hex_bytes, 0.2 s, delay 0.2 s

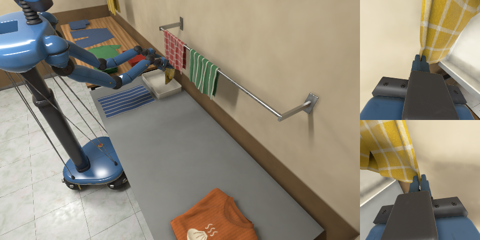R -70 888 1548, 75 51 43, 44 -86 25, 9. L -194 912 1762, 75 51 43, -44 86 -25, 4. Base. Camera 1133, -1 70 72, 100 1 0

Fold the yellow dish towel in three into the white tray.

800800800800800800F37800800800800800800F1B800800800
